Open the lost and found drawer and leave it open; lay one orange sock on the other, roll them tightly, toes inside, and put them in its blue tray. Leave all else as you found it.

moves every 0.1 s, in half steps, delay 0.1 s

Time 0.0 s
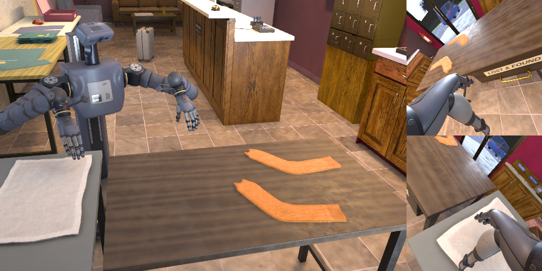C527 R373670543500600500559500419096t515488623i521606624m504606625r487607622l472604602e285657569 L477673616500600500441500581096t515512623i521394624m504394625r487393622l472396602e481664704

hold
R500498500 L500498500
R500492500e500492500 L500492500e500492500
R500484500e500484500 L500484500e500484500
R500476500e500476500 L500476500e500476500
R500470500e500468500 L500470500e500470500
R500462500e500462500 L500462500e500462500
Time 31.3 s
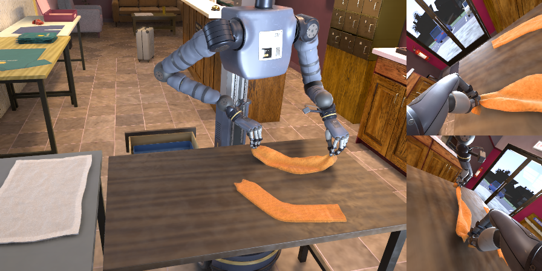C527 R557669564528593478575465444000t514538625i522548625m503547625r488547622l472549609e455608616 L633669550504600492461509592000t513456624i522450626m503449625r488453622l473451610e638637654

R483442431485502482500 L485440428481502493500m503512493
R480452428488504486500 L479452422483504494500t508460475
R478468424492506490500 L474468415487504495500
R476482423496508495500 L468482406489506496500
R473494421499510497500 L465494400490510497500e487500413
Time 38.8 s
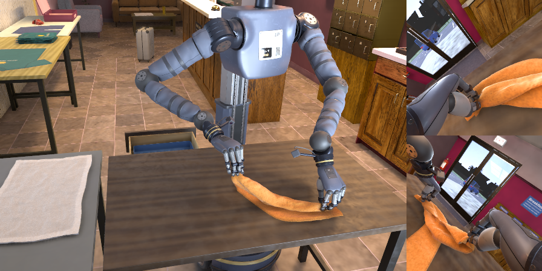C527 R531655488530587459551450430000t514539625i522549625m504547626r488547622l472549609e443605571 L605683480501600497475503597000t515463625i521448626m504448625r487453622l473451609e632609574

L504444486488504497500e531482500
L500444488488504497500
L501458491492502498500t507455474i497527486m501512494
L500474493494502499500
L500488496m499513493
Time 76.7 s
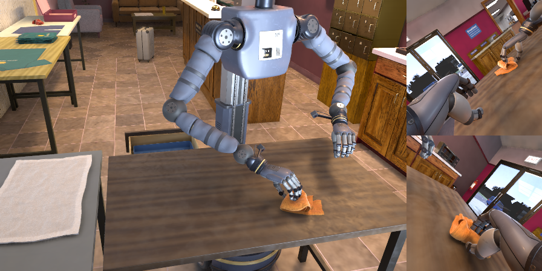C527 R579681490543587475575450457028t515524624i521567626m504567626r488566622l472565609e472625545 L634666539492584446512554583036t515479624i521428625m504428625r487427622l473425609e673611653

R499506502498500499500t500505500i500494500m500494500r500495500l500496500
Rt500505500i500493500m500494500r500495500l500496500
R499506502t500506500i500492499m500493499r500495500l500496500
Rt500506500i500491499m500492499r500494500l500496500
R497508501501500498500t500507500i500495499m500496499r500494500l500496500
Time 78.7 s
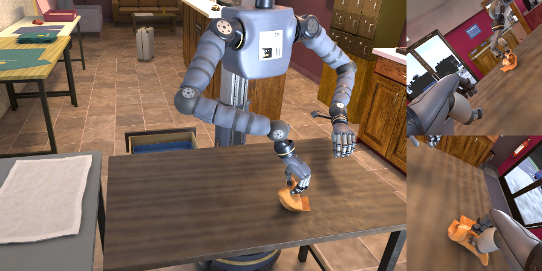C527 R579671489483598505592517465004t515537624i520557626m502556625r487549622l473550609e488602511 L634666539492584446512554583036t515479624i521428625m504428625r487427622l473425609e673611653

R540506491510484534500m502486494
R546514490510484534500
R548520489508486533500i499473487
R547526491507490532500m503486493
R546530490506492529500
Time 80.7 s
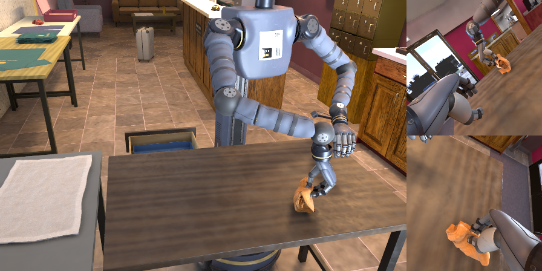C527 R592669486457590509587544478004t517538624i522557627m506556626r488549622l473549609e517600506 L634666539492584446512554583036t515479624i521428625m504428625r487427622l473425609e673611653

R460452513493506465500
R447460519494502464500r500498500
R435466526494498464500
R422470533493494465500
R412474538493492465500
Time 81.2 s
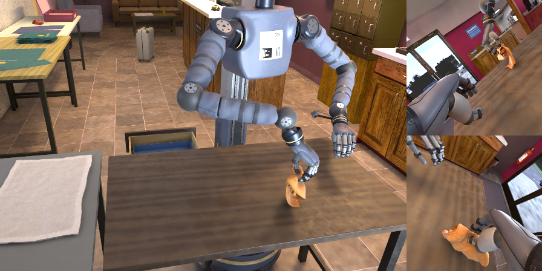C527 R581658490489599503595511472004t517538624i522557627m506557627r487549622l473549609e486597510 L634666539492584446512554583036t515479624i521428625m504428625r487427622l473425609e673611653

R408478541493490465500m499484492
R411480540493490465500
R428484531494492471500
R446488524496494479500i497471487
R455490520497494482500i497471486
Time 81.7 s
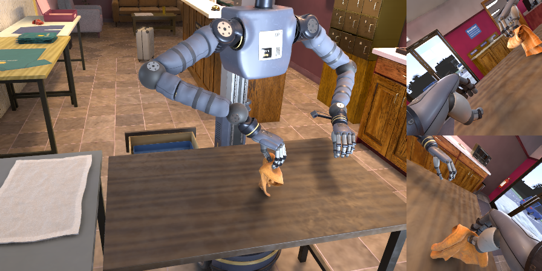C527 R560652499520598496596480480003t517539624i522558627m502556627r487548622l473549609e455583524 L634665539492584446513554583036t515479624i521428625m504428625r487427622l473425609e673611653

R459492518496494484500i497470486
R467494513497496486500
R475494511499498490500
R485496505499500495500
hold
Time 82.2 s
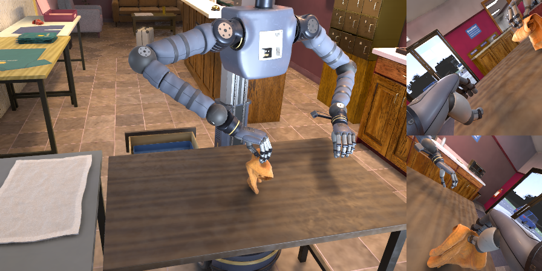C527 R551649504533594494593467485003t517540624i521558627m502556627r487548622l473549609e447573530 L634666539492584446512554583036t515479624i521428625m504428625r487427622l473425609e673611653

R500500500
hold
hold
hold
hold
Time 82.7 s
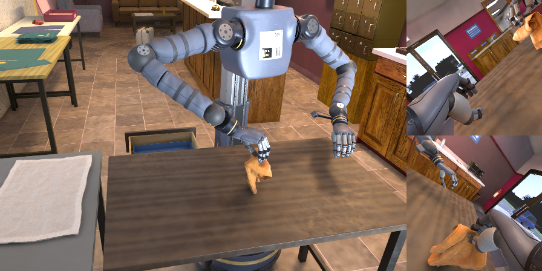C527 R550649504534594494593466485003t517540624i521558627m502556627r487548622l473549609e446573531 L634666539492584446512554583036t515479624i521428625m504428625r487427622l473425609e673611653

hold
B500500497
B500500490
B500500481
B500500473
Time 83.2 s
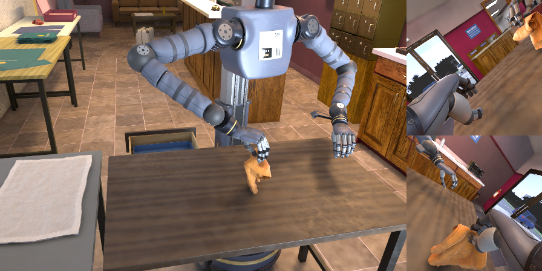C527 R549649504534594494593466484003t517540624i521558627m502556627r487548622l473549609e445573532 L633666538491584447513554583036t515479624i521428625m504428625r487427622l473425609e673611652

R498500499 L498500499500502500500 B500500465
L498500499 B500500458
B500500451
B500500446
B500500440
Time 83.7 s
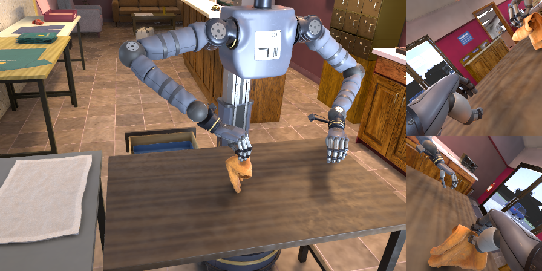C527 R533649505532594489590466472003t516540624i521558627m502556627r487548622l473549609e434573547 L621666528484584448525554580036t515479624i521428625m504428625r487427622l473425609e676611635

R497500501 L498498499 B500500434
B500500429
L498500499 B500500425
B500500421
B500500418
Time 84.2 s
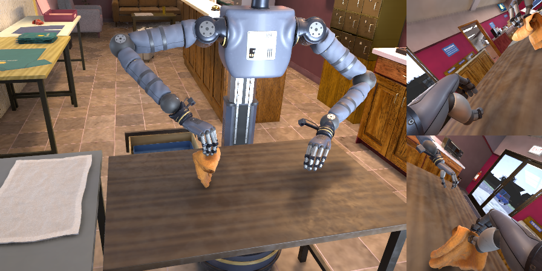C527 R504649514529594481580466451003t516539624i522558627m502556627r487548622l473549609e419573578 L595665514471584454544554572036t515479624i521428625m504428625r487427622l473425609e675611604

B500500417
B500500416
B500500415
B500500414
B500500416
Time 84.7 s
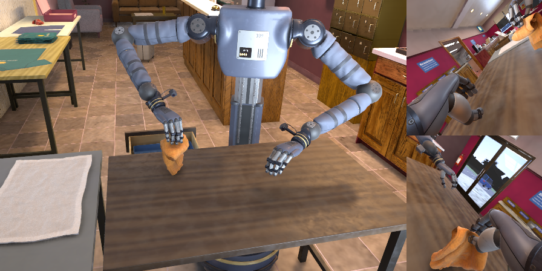C527 R473649533522594473561466429003t515540624i522558627m502556627r487548622l473549609e412573621 L560666505459584465564554555036t515479624i521428625m504428625r487427622l473425609e663611567

B500500418
B500500421
B500500423
B500500428
B500500433
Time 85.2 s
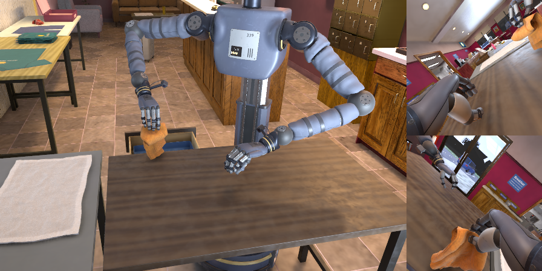C527 R450649561513594468537466414003t515540624i522557627m502556627r487548622l473549609e417573663 L524666508450584479577554533036t515479624i521428625m504428625r487427622l473425609e642611536

B500500438
B500500444
B500500450
L503500500 B500500457
R502500499 B500500464
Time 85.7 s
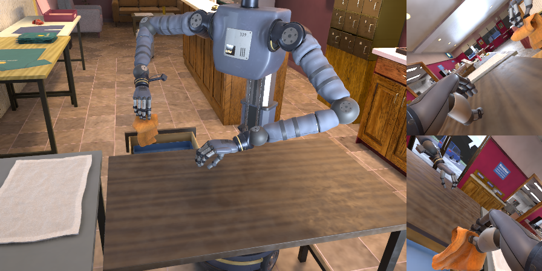C527 R439649585506594466517466408002t515540624i522557627m502556627r487548622l473549609e429573691 L500666517447584490583554515036t515479624i521428625m504428625r487427622l473425609e620611518

B500500472
B500500480
L501500499 B500500488
R500498497
hold
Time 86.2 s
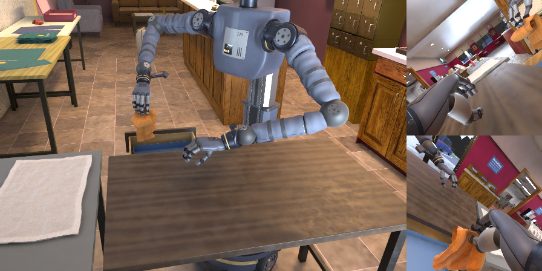C527 R436649596502594466508466406002t515540624i522557627m502556627r487548622l473549609e437573703 L490666523446584495584554507036t515479624i521428625m504428625r487427622l473425609e610611512

hold
hold
hold
hold
hold
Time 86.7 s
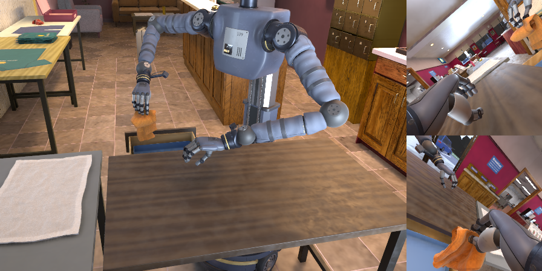C527 R436649595502594466508466406002t515540624i522557627m502556627r487548622l473549609e437573703 L490666523446584495584554507036t515479624i521428625m504428625r487427622l473425609e610611513

hold
hold
hold
hold
hold
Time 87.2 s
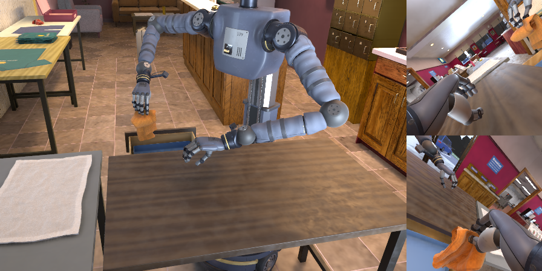C527 R436649595502594466508466406002t515540624i522557627m502556627r487548622l473549609e436573703 L490666523446584495584554507036t515479624i521428625m504428625r487427622l473425609e610611513

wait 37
Re506508506
hold
Re508514506
hold
Re510516507
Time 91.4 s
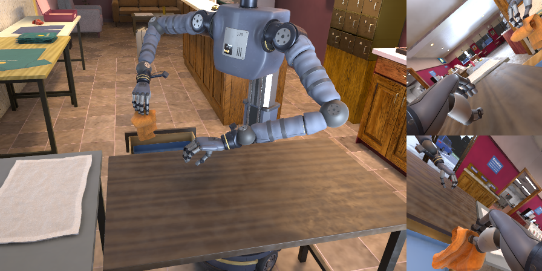C527 R435649595502594466508466406002t515540624i522557627m502556627r487548622l473549609e438575703 L490666523446584495584554507036t515479624i521428625m504428625r487427622l473425609e610611512

Re513518510
Re513520507
Re513520507
Re517526508
R504506499497500500500e523534511
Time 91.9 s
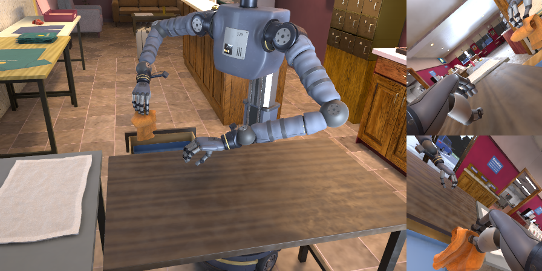C527 R436649595502594466508466406002t515540624i522557627m502556627r487548622l473549609e441579705 L490666523446584495584554507036t515479624i521428625m504428625r487427622l473425609e610611513

R513524501493500499500e533550513
R524546501487502499500e554578514
R537568500479502499500e593616514
R547584501473502499500e636642505
R549592501472502497500e657642487
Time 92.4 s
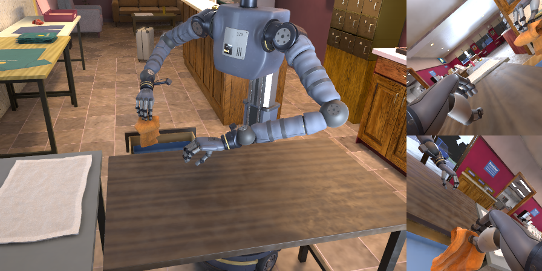C527 R440658595503590457507457410002t515540624i522557627m502557627r487548622l473549609e454598709 L490666523446584495584554507036t515479624i521428625m504428625r487427622l473425609e610611513

R549592501473502499500e653620466
R547590498475502500500e630592452
R538586504483502500500
R524576513497500500500
R509568523510500501500
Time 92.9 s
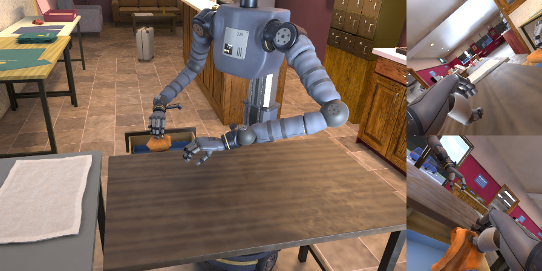C527 R452681595504578438504437422002t515540623i522557627m502557627r487548622l473549609e489626700 L490666523446584495584554507036t515479624i521428625m504428625r487427622l473425609e610611513

R497560531521500501500
R493552535528498503500
R490540538534498503500
R490532538535498501500e432460531
R489526540538496501500e415450528
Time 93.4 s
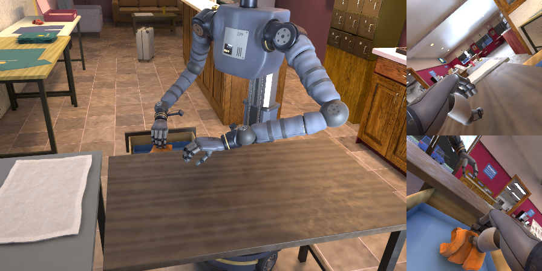C527 R452697604503589454506454412002t515540624i522557627m502557627r487548622l473549609e486625701 L490666523446584495584554507036t515479624i521428625m504428625r487427622l473425609e610611513

R489522540540496503500e407444520
R489514537538496504500m503484492
R490508535538498504500
R493504535540498503500
R493504533540498503500
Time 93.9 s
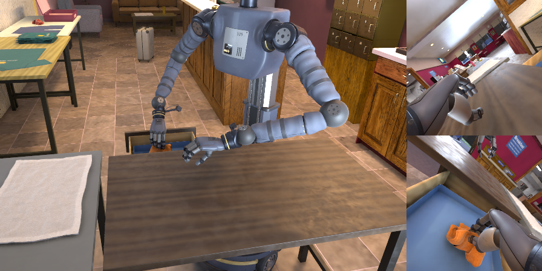C527 R450703615501599487510487401002t515540624i522557627m504556627r488547622l473549609e463611705 L490666523446584495584554507036t515479624i521428625m504428625r487427622l473425609e610611513

R493506527538498504500
R494506514537496506500
R500508494537490506500
R506510475537486506500
R508510463535484507500
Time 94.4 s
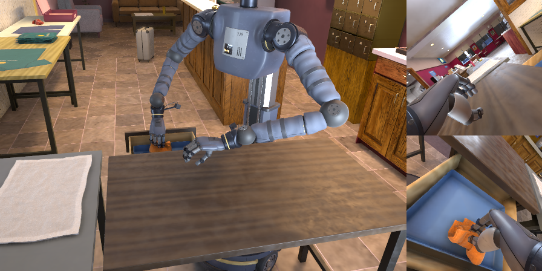C527 R448704621497598521514521403002t516539624i522556627m504556627r488547622l473549609e460613701 L490666523446584495584554507036t515479624i521428625m504428625r487427622l473425609e610611513

R511512460535482507500
R511514460533482507500
R511516458530482507500
R513520456525482508500
R513520459521482507500t505538479i497474488m500486493r500502500l499502501
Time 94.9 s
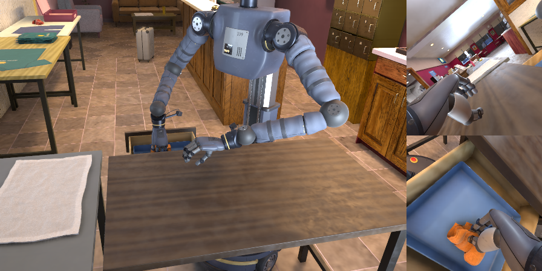C527 R450708612485586548526550418002t516539624i522556627m504556627r488547622l473549609e459626681 L490666523446584495584554507036t515479624i521428625m504428625r487427622l473425609e610611513

R510514470513486504500t502519491i499490495m500499497r499512501l496511502
R506506480504492501500t499491500i499512499m500516499r499522501l498525502
R503500492497496500500t499475501i499521499m501522500r499531501l500526500
R501496499492500497500t499471501i499521498m501520499r501521499l502518499
R500492503490500496500t499475499i500515499m501513499r501514498l502509499
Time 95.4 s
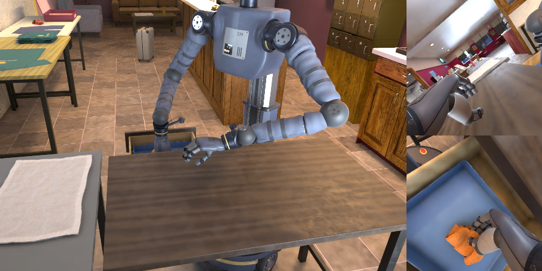C527 R452710605476581554532559426021t515532624i521566626m504568626r487568623l470571611e459631670 L490666523446584495584554507036t515479624i521428625m504428625r487427622l473425609e610611513

R499486504489502494500t500490499i500505499r501507498l502506499
R497472506480504492500t500501500m500501500r500502500
R496456510472506489500
R496446513467508487500i500499501
R496438516465508487500t500502500r500499500
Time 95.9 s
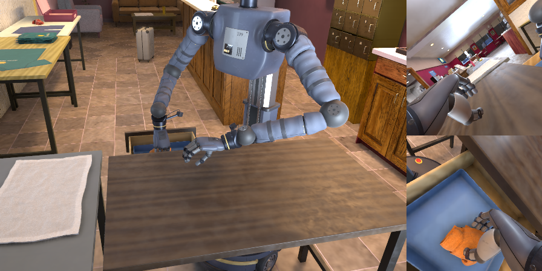C527 R452704606483590541533544417053t515512624i521580625m504580625r488581622l473582609e458626680 L490666522446584496584554507036t515479624i521428625m504428625r487427622l473425609e610611513

R496432516463508486500e496448578
R494426514465508487500
R494418517465510487500
R494414517465510490500
R496418518465510490500
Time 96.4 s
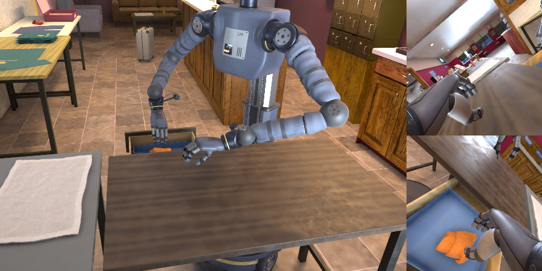C527 R451686609496599510529511405050t515514624i521579626m504580625r487580622l473582609e455611700 L490666523446584496584554507036t515479624i521428625m504428625r487427622l473425609e610611513

R496428516470510490500
R496448510479508493500
R497468506487504496500
hold
hold
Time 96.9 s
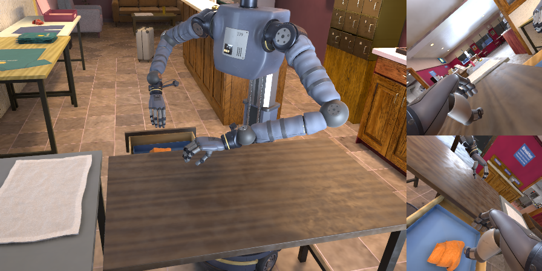C527 R451669611503599487523487404050t515514624i521579626m504580625r487580622l473582609e451591711 L490666523446584495584554507036t515479624i521428625m504428625r487427622l473425609e610611513

hold
R500500500
hold
hold
hold
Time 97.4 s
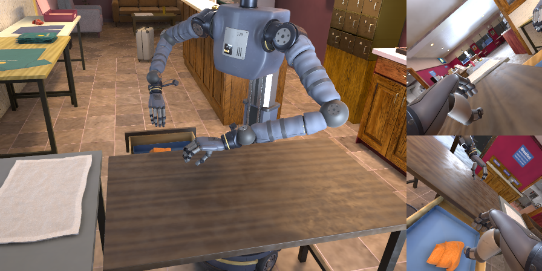C527 R451669611503599487523486404050t515514624i521579626m504580625r487580622l473582609e451590711 L490666523446584495584554507036t515479624i521428625m504428625r487427622l473425609e610611512

hold
hold
hold
hold
hold
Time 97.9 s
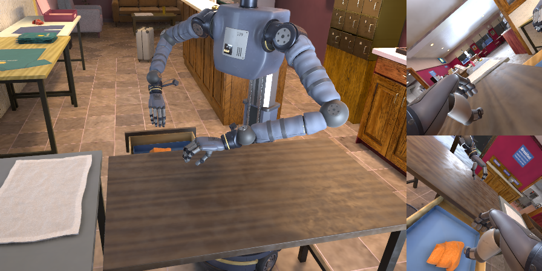C527 R451669611503599487523486404050t515514624i521579626m504580625r487580622l473582609e451590711 L490666523446584495584554507036t515479624i521428625m504428625r487427622l473425609e610611512

done
